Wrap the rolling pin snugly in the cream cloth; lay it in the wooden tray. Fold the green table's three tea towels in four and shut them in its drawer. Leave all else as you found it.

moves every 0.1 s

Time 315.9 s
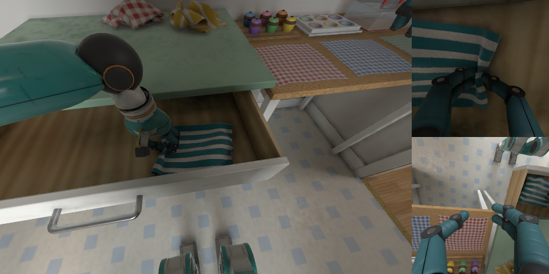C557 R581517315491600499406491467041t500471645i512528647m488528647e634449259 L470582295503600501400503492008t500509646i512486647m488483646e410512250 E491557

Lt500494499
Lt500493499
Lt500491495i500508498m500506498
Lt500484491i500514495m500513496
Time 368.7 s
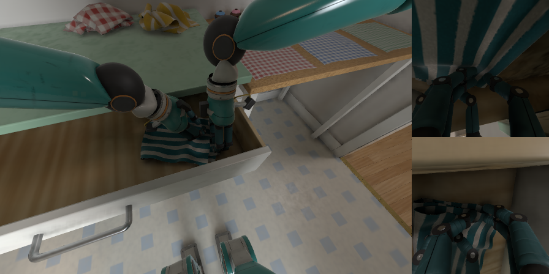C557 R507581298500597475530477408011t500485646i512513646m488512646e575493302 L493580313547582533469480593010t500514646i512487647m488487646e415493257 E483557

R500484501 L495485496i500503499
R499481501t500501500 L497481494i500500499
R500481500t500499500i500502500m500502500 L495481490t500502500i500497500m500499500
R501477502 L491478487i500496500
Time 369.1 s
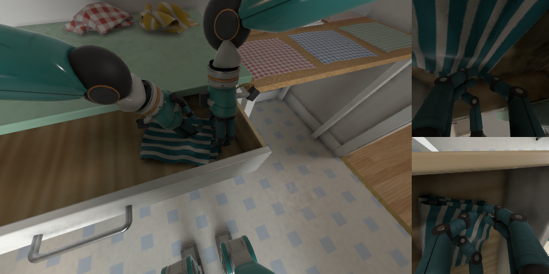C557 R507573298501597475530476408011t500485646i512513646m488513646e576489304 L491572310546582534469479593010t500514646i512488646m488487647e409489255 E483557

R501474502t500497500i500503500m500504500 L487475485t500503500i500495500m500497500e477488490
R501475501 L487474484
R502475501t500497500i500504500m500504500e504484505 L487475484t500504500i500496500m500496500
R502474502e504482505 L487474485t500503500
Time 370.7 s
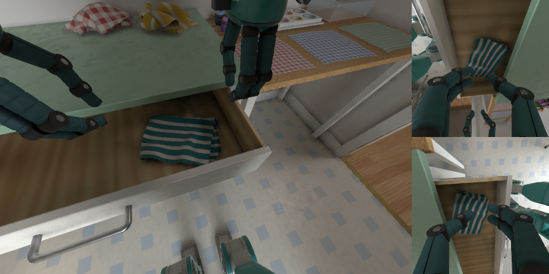C557 R513535302500600495531496405024t500479646i512520646m488520646e587465308 L456533283527594520469489594025t500521646i512480646m488480647e381451235 E483557

R503488501505500500500 L481487489495499505500
R502495500 L491494495497499503500
R501499500
hold
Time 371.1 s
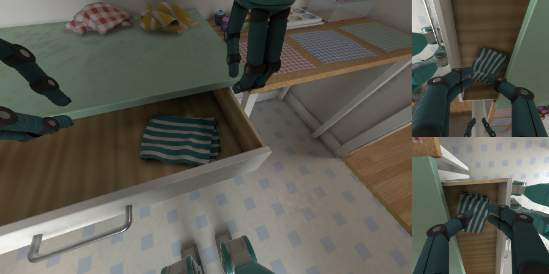C557 R513532302499600500531500405024t500479646i512520646m488520646e588463308 L451529280522596516469491595025t500521646i512480646m488480647e380447232 E483557

L500500500
L494504496501497498500t500497499i500502499m500502499
L485511489502493495500t500494498i500504499m500504499
L478516483503490493500t500498500i500501500m500501500
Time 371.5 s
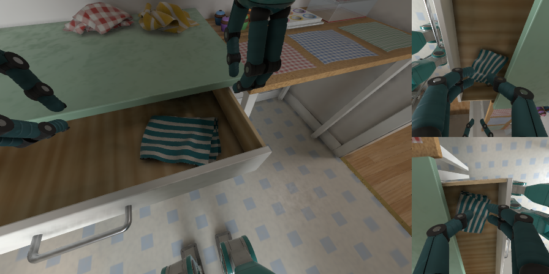C557 R513532302500600500531500405024t500479646i512520646m488520646e588463307 L448531278524595518464491593021t500519645i512481646m488481646e377449227 E483557

L476517482503489492500t500493498i500505499m500506499
L476516483503489492500t500501501i500499501m500499501
L476517483503489492500t500495498i500504499m500504499
L477517482503489492500t500501502i500501501m500501501
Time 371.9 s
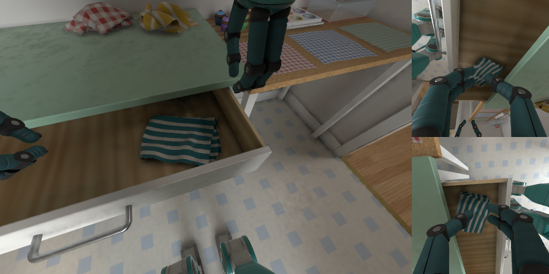C557 R513532302500600500531500405024t500479646i512520646m488520646e588463308 L439538271530592527449492586016t500516644i512483646m488484646e371451209 E483557

L477517482503489492500t500497499i500503499m500503499
L476517483504489492500t500501502i500501501m500501501
L476517483504488493500t500496499i500503499m500503499
L476515478504489492500t500491497i500507498m500507498
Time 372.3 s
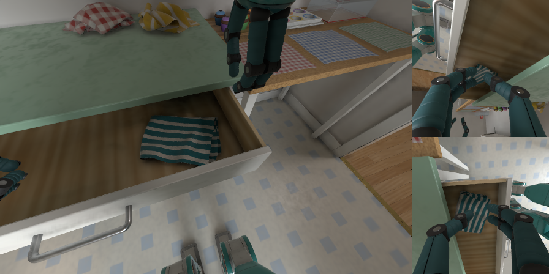C557 R514532302500600500531500405024t500479646i512520646m488520646e588463308 L427546263535585539433494574011t500514645i512486646m488486646e370451194 E483557

L475511470505489491500t500501500i500500501m500500501
L479507471506491493500m500498501
L487504480504494496500t500506502
L492502488502496497500
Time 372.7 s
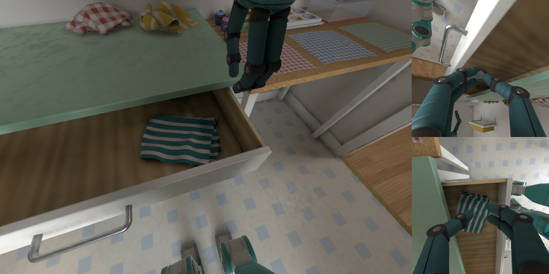C557 R514532302500600500531500405024t500479646i512520646m488520646e588463308 L419549252538578550423496564011t500514645i512487647m488487646e371448181 E483557

L493502490502497498500
L493502490502497498500
L493502490502497497500
L493502490502497497500e503502485
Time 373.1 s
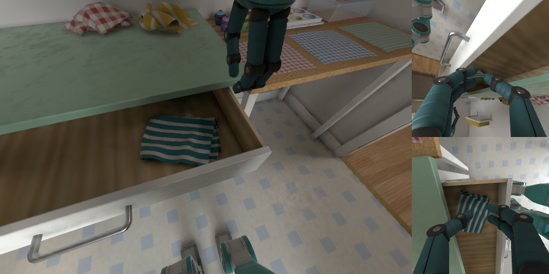C557 R514532302500600500531500405024t500479646i512520646m488520646e588463308 L416550248538575554420497560012t500515645i512486647m488486646e372447176 E483557

L492503489502496498500e503504482
L491503486503496497500
L490504484503496496500
L488503486503495497500
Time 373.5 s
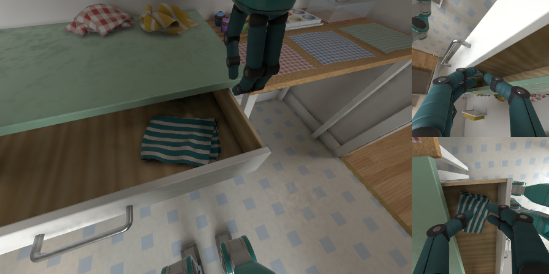C557 R514533302500600500531500405024t500479646i512520646m488520646e588463307 L412552242538571559417499556012t500515645i512486647m488486646e373449169 E483557

L489503485503495497500
L486504480504494496500
L481506471505492494500
L482512472505489493500
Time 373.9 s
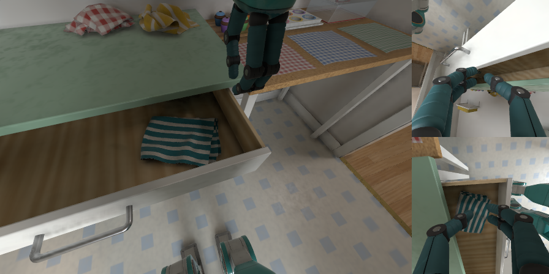C557 R513533302500600500531500405024t500479646i512520646m488520646e588463307 L405553233536565567412501547012t500515645i512486647m488486646e374447166 E483557

L492522484503488493500e502526483
L501529495501487493500e502538481
L503531497500487494500
R499498501501500500500 L504529501501487495500
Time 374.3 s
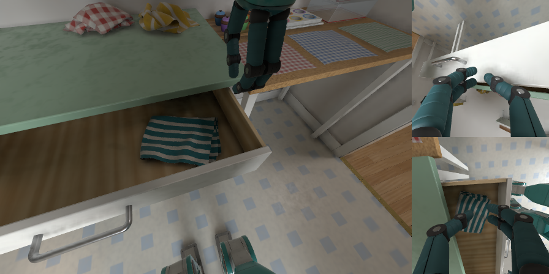C557 R513532302499600500531500405024t500479646i512520646m488520646e588463307 L404564229529559575405509530012t500515645i512486647m488486646e376460159 E483557

R500501500 L504531498500487494500
L503525498500490495500
L502513499499495498500
hold
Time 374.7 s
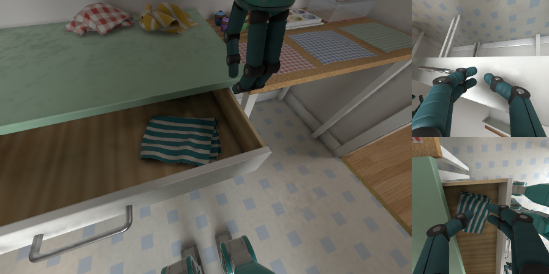C557 R513532302500600500531500405024t500479646i512520646m488520646e588463307 L405574228522557579402515516012t500515645i512486647m488486646e379473154 E483557

hold
L500500500500500500500
L499500502
L498501508500499499500
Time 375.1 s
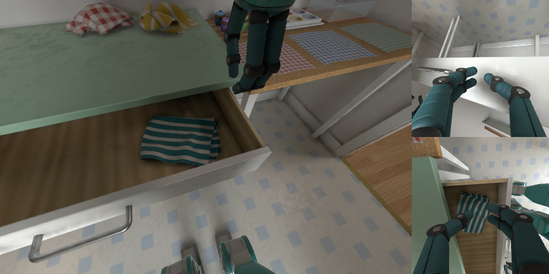C557 R513532302500600500531500405024t500479646i512520646m488520646e588463307 L404574229522558579402515516012t500515645i512486647m488486646e379473154 E483557

L496502512499498499500
L496502513499497499500
L495502516499497499500
L493501523499497499500
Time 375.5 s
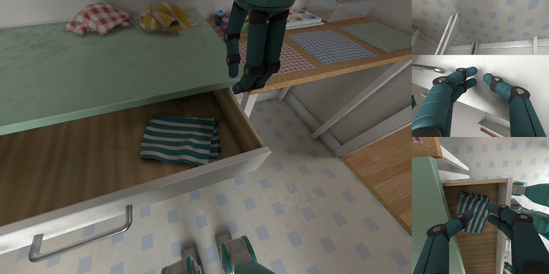C557 R513532302500600500531500405024t500479646i512520646m488520646e588463307 L403575234520558579402518512010t500513644i512486647m488486646e379476155 E483557

L490499532500498499500
L489499535500498499500t500503502
L490500535500497499500t500504502
L490500534499497499500
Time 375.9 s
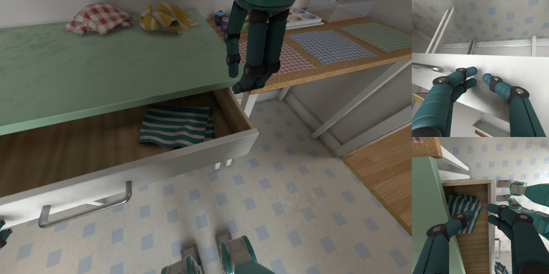C557 R513532302500600500531500405024t500479646i512520646m488520646e588463307 L398575247518559579402519508010t500513644i512486647m488486646e378480159 E483557

L490500533499497498500t500505502e498511514
L490500533500497498500e498512516
L489500534500497499500e499512515
L489499534499497499500t500506502e501515515
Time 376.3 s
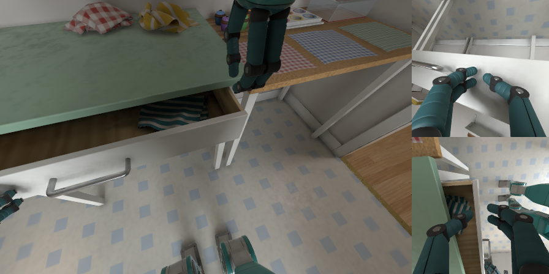C557 R513532302500600500531500405024t500479646i512520646m488520646e588463308 L394575261516559579403522503010t500513645i512486647m488486646e377485166 E483557

L489499534499497499500e501514515
L489500533499496499500t500506502e502515516
L490500530e501512517
L492499522
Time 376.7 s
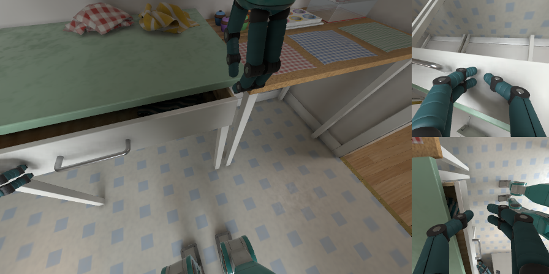C557 R513532302500600500531501405024t500479646i512520646m488520646e588463307 L390575274514560579403524499012t500515645i512486647m488486646e378491173 E483557

L494501516t500505502
L495500513
L495500513t500503502
L495500514
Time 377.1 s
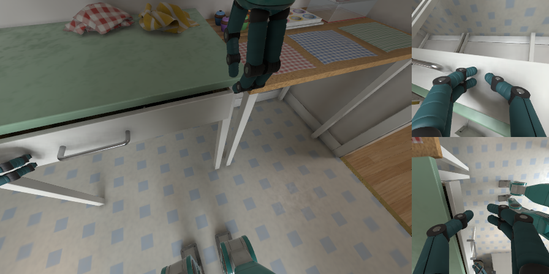C557 R513532302500600500531500405024t500479646i512520646m488520646e588463308 L388575280513560579403524498014t500517646i512486647m488486646e376490179 E483557

L496500512
Lt500503500
L499500502t500502500
hold
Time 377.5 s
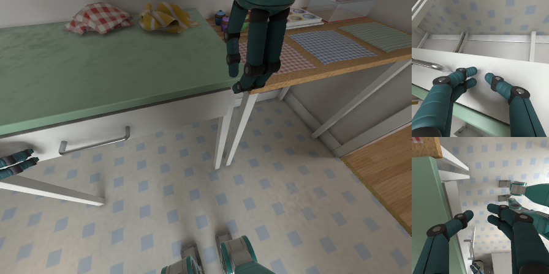C557 R513532302500600500531500405024t500479646i512520646m488520646e588463308 L387575283513560579403524498014t500517646i512486647m488486646e376489183 E483557

Lt500501500
L499500502
L498500505t500501500
L498499508t500501500
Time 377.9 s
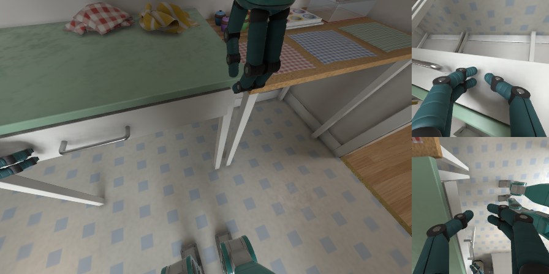C557 R513532302500600500531500405024t500479646i512520646m488520646e588463308 L386575283513560579403524498013t500516646i512486647m488486646e375489184 E483557

L498499509t500501500
L498499508
hold
hold
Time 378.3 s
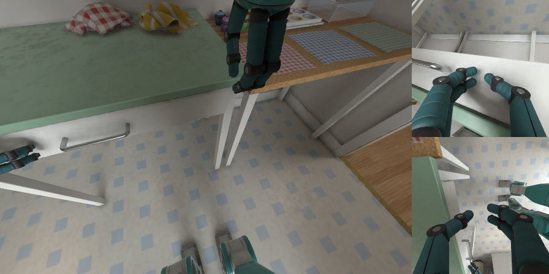C557 R513532302500600500531500405024t500479646i512520646m488520646e588463308 L385575286513560579403524498013t500516645i512486647m488486646e375488187 E483557

Lt500500501
hold
L502498497498500499500
L506493489494500498500
L509490480490500497500
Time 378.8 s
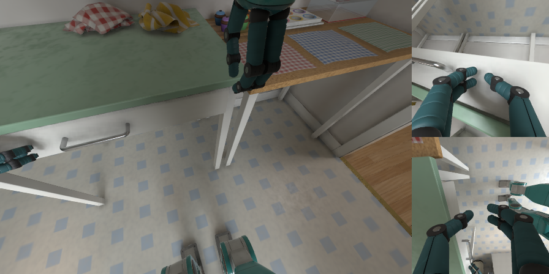C557 R513532302500600500531500405024t500479646i512520646m488520646e588463307 L387573284514563576403525497013t500516646i512486647m488486646e375488183 E483557

L509488477489500497500t500499499
R500500501501503500500 L509486482490500497500t500500499i500499499m500499500e499491483
R500499503502509501500 L509485492492499498500e499492491
R501498503502513502500 L509484499493499498500t500502500i500498500m500498500e497491499
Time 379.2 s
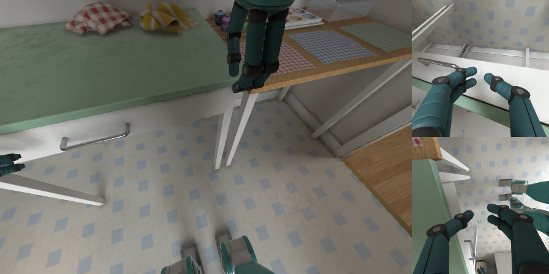C557 R513532303499600502525502403024t500479646i512520646m488520646e588463307 L391568276517573566404529493013t500516645i512486646m488486646e375485176 E483557

R501497504503515503500 L509482501493500498500
R501499504503515502500 L510483500493500498500t500502500i500498500m500498500
R501497504503515502500 L509481502494500499500i500498500
R501498503503515502500 L509483501493500499500t500502500i500498500m500498500
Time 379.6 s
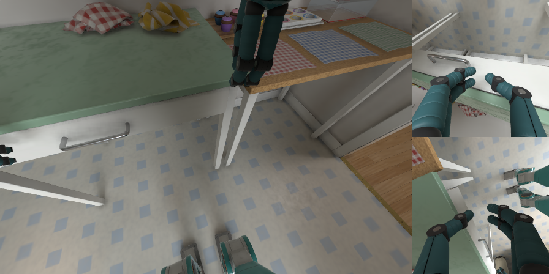C557 R514530304496600506502507400024t500479646i512520646m488520646e590463307 L395560276518579559405530489017t500518645i512484646m488484646e373479177 E483557

R501499504503515503500 L508483501493500498500
R501499504503515503500 L508483500493500498500t500502500i500498500m500498500
R501498504503515502500 L509483500493499499500
R501497504503515502500 L509483501494499499500t500502500i500498500m500498500
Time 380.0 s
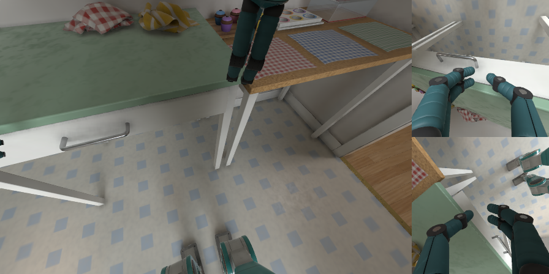C557 R514530306495599512479511403024t500479646i512520646m488520646e591463306 L399552276520584550406531485021t500520645i512482646m488482646e372475180 E483557

R500498504503515502500e500497499 L509483501494500498500
R500498504503515503500e501498499 L510483502494500499500
R501497506502514505500 L511484505494499501500i500499500
R502499506501514506500 L514487507495499502500
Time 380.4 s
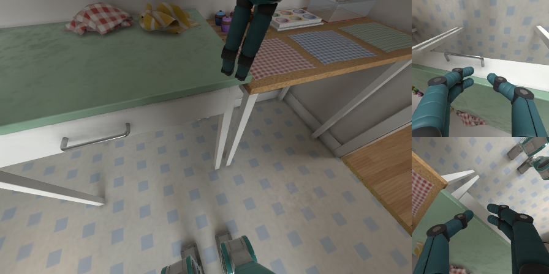C557 R514529308493598517457512411024t500479646i512520646m488520646e593463306 L403546277520588542406530481024t500521646i512480647m488480646e371473184 E483557

R501497507502514506500 L515486508495499502500
R501497507501514506500 L514487507495499502500
R501497507501514506500 L514487507496499502500
R501497507501514506500 L514486507495499502500
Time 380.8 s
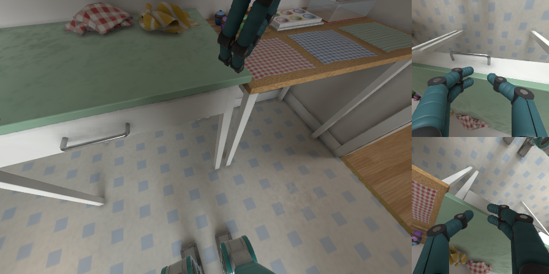C557 R515528312488597521438509422024t500479646i512520646m488520646e596464304 L410540280516592536406526478024t500521646i512480647m488480646e371474191 E483557

R502498506501514507500 L515486507495499502500
R501497507502514507500 L515486508496499502500
R501497507501514506500 L514487507495499503500
R501498507501514506500 L514487507495499503500
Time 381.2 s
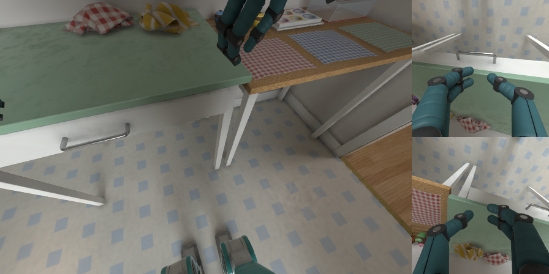C557 R515526315483595526422503438024t500479646i512520646m488520646e600465303 L416534283513595530405520475024t500521646i512480647m488480646e372476201 E483557

R501498507501514506500 L514487507495499502500
R501498505501511505500 L511489506496499502500
R501499502501506503500 L506494503
hold
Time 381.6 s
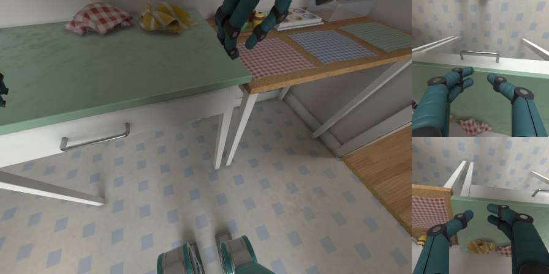C557 R515526317481594530413497451024t500479646i512520646m488520646e601466302 L420529285509596525405516473024t500521646i512480647m488480646e373477209 E483557

hold
hold
B503500500
B512498500
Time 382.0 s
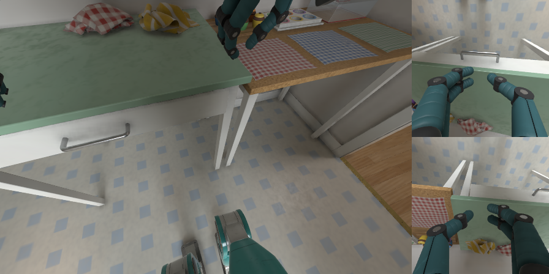C557 R515525317481593530413498451024t500479646i512520646m488520646e601466302 L420529285510596525405516473024t500521646i512480647m488480646e373477209 E483557

B526495500
B540492500
B550491500
B556490500
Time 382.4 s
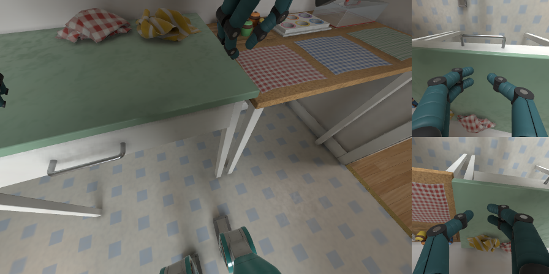C557 R515526317481593530413498451024t500479646i512520646m488520646e602466298 L420529285510596525405516473024t500521646i512480647m488480646e374477206 E483557

R499500501 B557490500
B554490500
B547491500
B537493500
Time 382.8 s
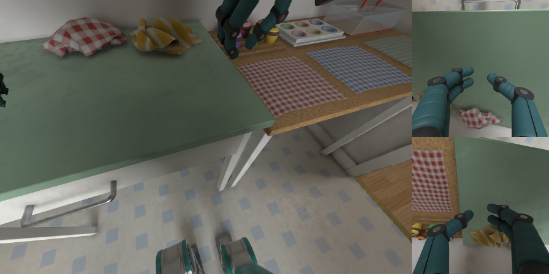C557 R515526317481594530413497451024t500479646i512520646m488520646e602466299 L420530285510596524405516473024t500521646i512480647m488480646e374476206 E483557

B524496500
B510499500
hold
hold
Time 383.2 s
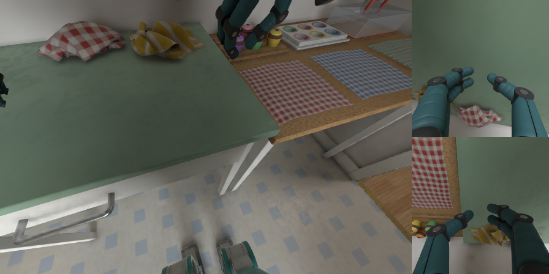C557 R515526317481593530413498451024t500479646i512520646m488520646e601466302 L420529285510596525405517473024t500521646i512480647m488480646e373477210 E483557

hold
hold
hold
hold
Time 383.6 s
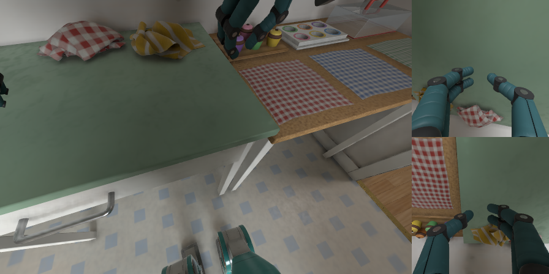C557 R515526317481593530413498451024t500479646i512520646m488520646e601466301 L420529285510596525405516473024t500521646i512480647m488480646e373477209 E483557

hold
E506493
E523471
E546443
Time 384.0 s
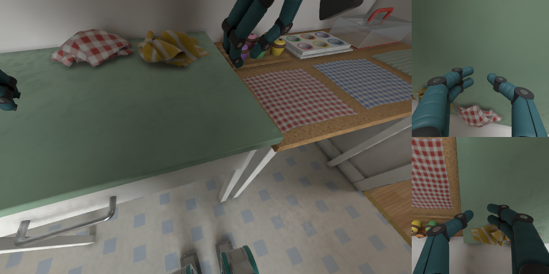C553 R520527315482593531410498456024t500479646i512520646m488520646e605467295 L423531288511596524404516478024t500521646i512480647m488480646e372478215 E486553

E561423
E560424
E542447
hold
